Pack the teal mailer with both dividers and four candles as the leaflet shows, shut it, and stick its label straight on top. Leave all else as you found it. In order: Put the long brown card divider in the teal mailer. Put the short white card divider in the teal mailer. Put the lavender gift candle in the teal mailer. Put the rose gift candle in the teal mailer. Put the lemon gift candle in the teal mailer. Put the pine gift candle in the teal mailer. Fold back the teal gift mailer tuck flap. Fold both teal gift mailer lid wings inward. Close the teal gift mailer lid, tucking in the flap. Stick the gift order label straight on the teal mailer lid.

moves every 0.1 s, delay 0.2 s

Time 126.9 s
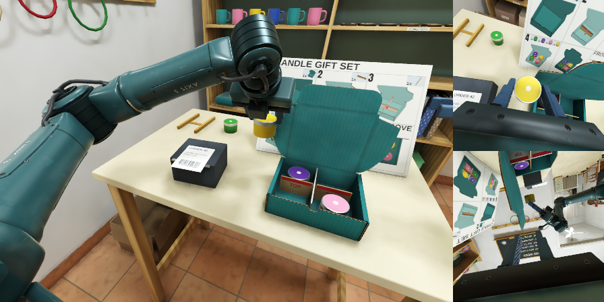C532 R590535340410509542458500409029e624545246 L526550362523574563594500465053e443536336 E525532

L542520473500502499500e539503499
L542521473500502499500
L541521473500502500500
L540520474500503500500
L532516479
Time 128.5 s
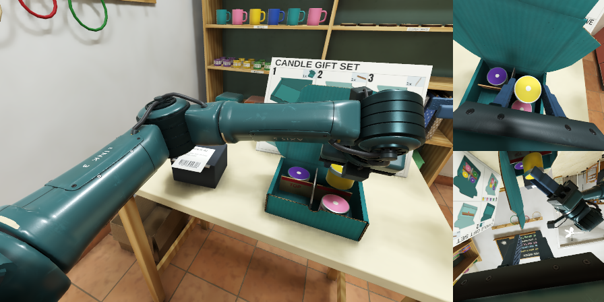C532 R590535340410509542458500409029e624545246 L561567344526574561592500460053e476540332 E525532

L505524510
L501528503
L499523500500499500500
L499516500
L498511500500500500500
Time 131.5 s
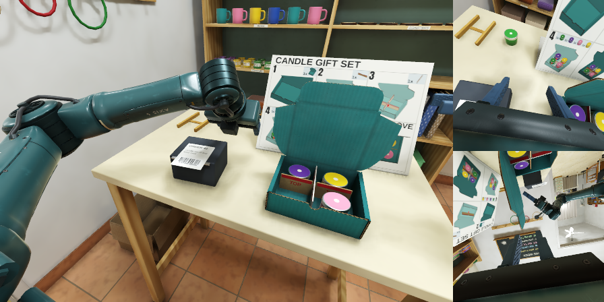C532 R590534340410509542458500409029e624544246 L506562382521571567595500470076e423542332 E525532

L496506552501499500500
L496506551e515500505
L496506551501499500500e519500506
L497506551502499500500e523501506
L498507551e529502506
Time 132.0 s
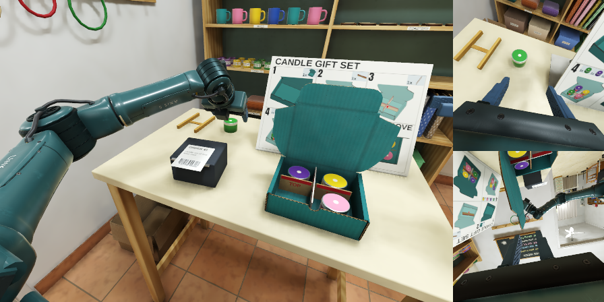C532 R590535340410509542458501409029e624545246 L503567410521571567596499471076e430544334 E525532

L497505549e533499506
L498503539501499500500
L500501526
L501500513
hold
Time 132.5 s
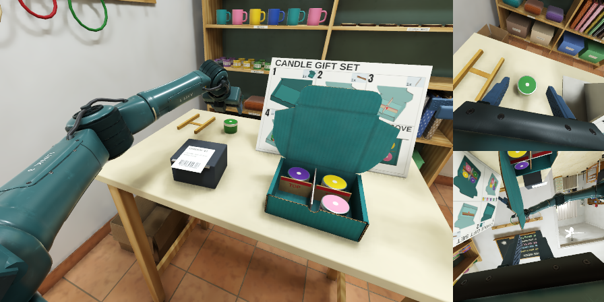C532 R590536340410509542458500409029e624545246 L501570433520571568596499472076e446544336 E525532

L501500500501500500500
hold
L501502501
L503511503
L505522505
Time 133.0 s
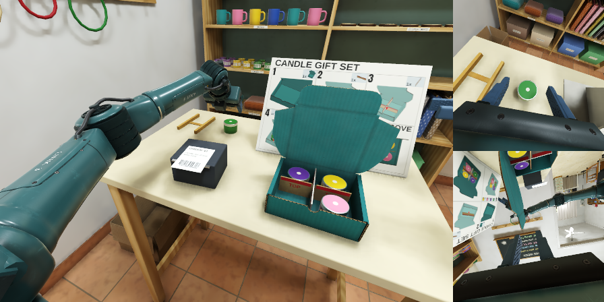C532 R590536340410509542458500409029e624545246 L502571434520570568596500472076e447544336 E525532

L505524506
L504521504
L502517502
L501515501
L500508500
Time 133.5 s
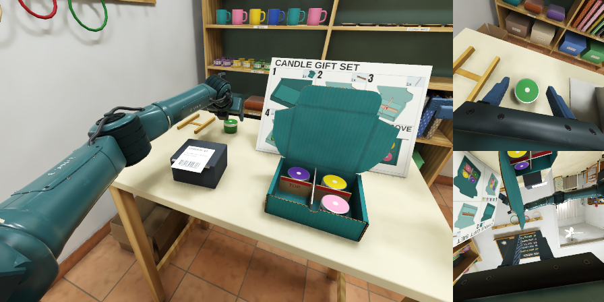C532 R590536340410509542458500409029e624545246 L504582437520570568596499472076e452549336 E525532

hold
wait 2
L500500500500500500460
L500500500500500500460
L500500500500500500460
L500500500500500500460
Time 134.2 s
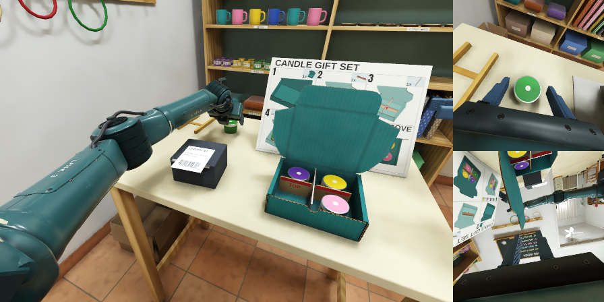C532 R590536340410509542458500409029e624545246 L504584437520570568596500472071e452550336 E525532

L500500500500500500460
L500500500500500500490
L500493500500500500490
L500479498500500500490
L500471489
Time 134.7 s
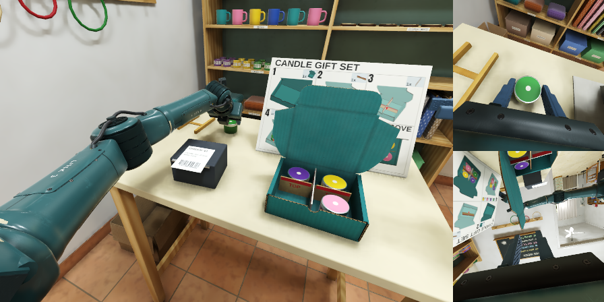C532 R590536340410509542458500409029e624545246 L504584437520570568596500472053e452549336 E525532

L499472473500501500500
L498477460
L498480453499502499500
L498481450
L498482450499502500500
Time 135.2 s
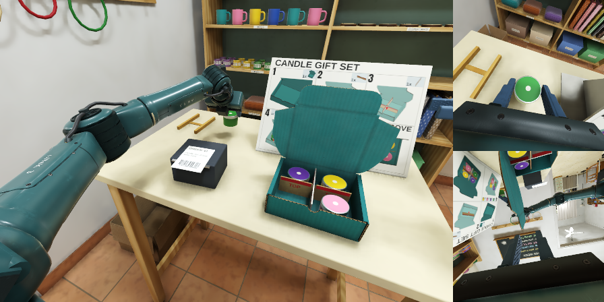C533 R590536340410509542458500409029e624545246 L503570423521570569596500471053e435545335 E525532

L499483450499502500500
L500483450499502500500
L504485450499502500500
L510489449499502500500e493492497
L517495450499502500500e501493500
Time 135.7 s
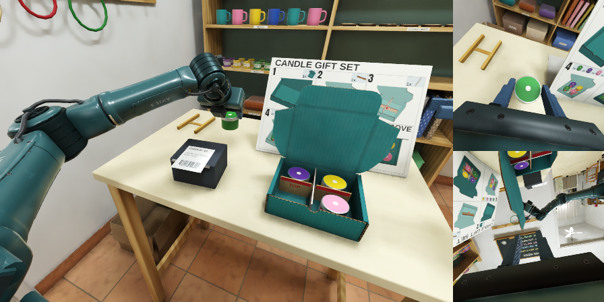C532 R590536340410509542458500409029e624545246 L502560396523570568595500468053e422543331 E525532

L523501452499502500500e509495503
L528505454499502500500
L532508456500502500500
L534510457500502500500
L534511458
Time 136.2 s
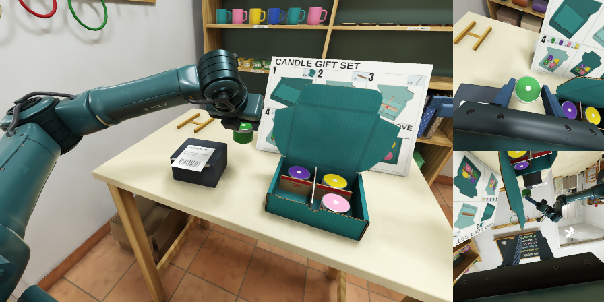C532 R590535340410509542458500409029e624545246 L513558370526570567594500465053e428539333 E525532

L533510458499502500500
L533509459
L528508465500501500500
L522507472500502500500
L514504482
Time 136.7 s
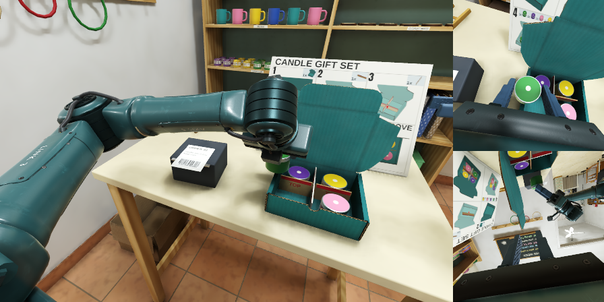C532 R590535340410509542458500409029e624545246 L531564347527570566593500462053e449540336 E525532

hold
L501500499
hold
L500500500
L500505500
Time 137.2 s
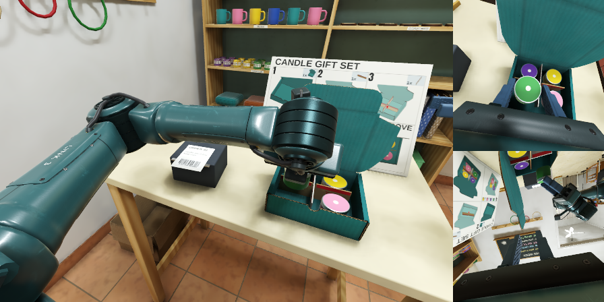C532 R590535340410509542458500409029e624545246 L536565341528570565592500461053e453540336 E525532

L500516500e499504500
L500525500500499500500
L500528500
L500526500
L500518499
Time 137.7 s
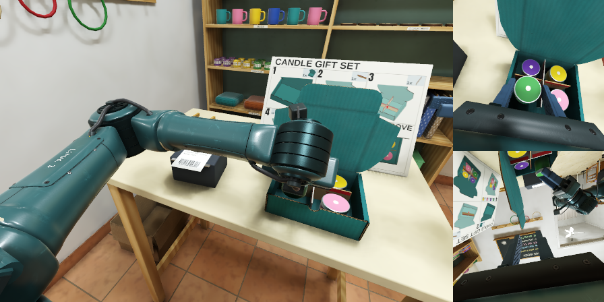C532 R590535340410509542458500409029e624545246 L536575341528570566592500462053e453544336 E525532

L501512499
L502508499
L502506499
hold
L500502500500500500510
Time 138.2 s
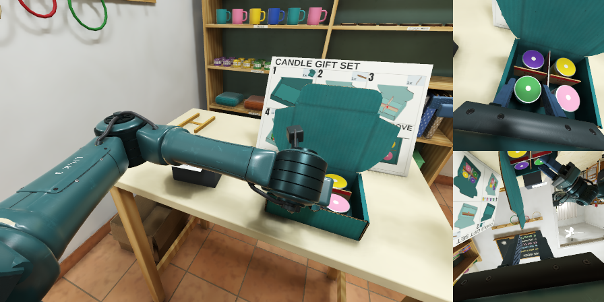C532 R590535340410509542458500409029e624545246 L537582341528570566592500462053e454548336 E525532

L500502500499501500506
hold
L500500500500500500500
L500499500
L500498500
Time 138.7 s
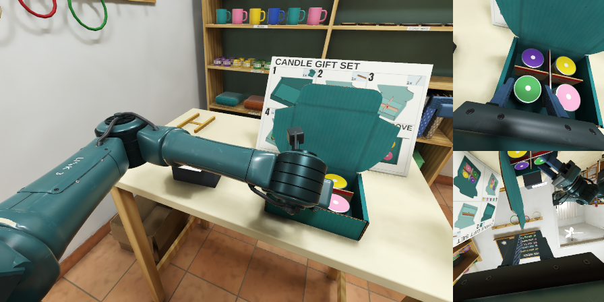C532 R590535340410509542458500409029e624545246 L537582341528570566592500461059e454548336 E525532

L499493500
L498483498
L496472498500501500477
L494463502500504501500
L489461511501510503500
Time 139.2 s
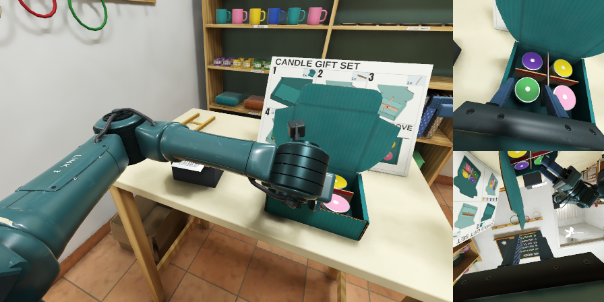C532 R590535340410509542458500409029e624545246 L536575340528570566592500461056e453545336 E525532

L484463522502518504500
L480465530502524505500
L478465534503525506500
L479467532503526506500
L481470530503526506500
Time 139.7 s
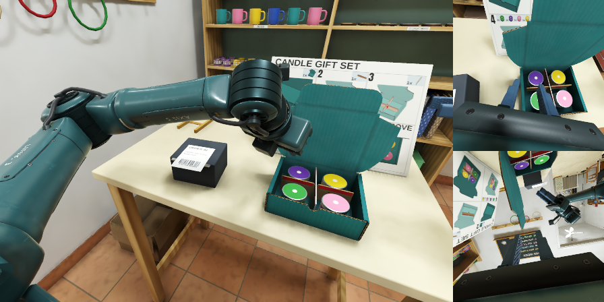C532 R590535340410509542458500409029e624545246 L527555352543571555573509432036e432537334 E525532

L484474528503525506500
L488479524503525506500
L492486520503526507500
L495492516504526507500
L498496513504525506500
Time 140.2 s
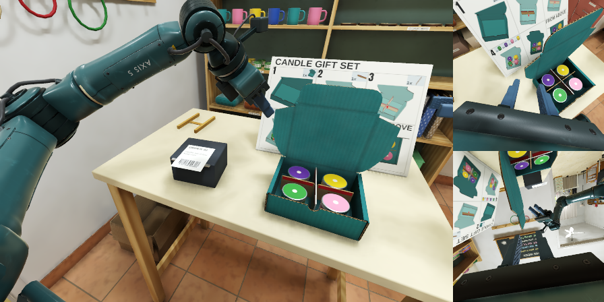C532 R590535340410509542458500409029e624545246 L519542366557576533530518406036e424536332 E525532

L501499511503525507500
L502501510503525507500
L503502509503525507500
L502503507502522506500
L502502505502517504500
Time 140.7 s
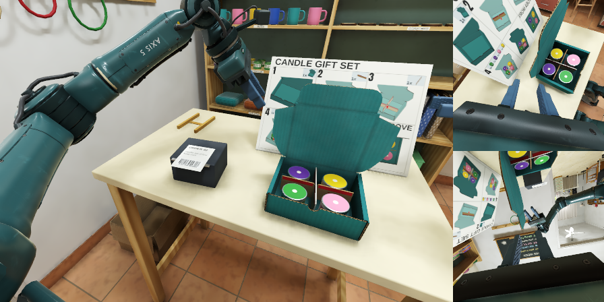C532 R590535340410509542458500409029e624545246 L519541372557582508480523405036e433535334 E525532

L501501504502510503500
hold
hold
L500500500500500500500
hold
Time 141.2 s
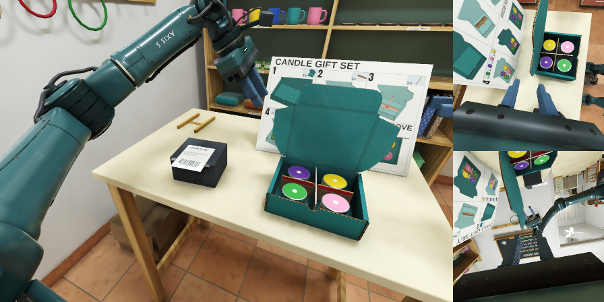C532 R590535340410509542458500409029e624545246 L520541373554584500463524410036e438533335 E525532

hold
R493501510499500500500
R485503519
R480504523
R479503522500500501500
R477501518
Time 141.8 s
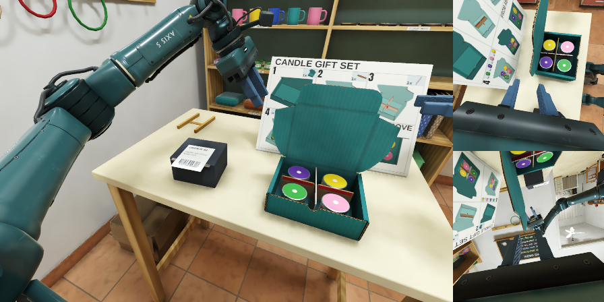C533 R585536347409509541458500409029e620545252 L520541373554584500463524410036e438533335 E525532

R476501514
R479500511
R484500508
R491500504
R497500501500500500470
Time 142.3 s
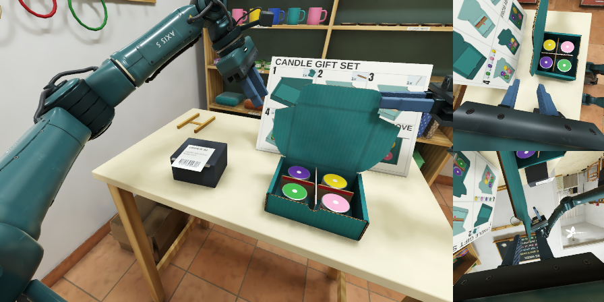C532 R574536354409508541458499409029e616545259 L520541373554584500463524410036e438533335 E525532

hold
hold
hold
hold
hold
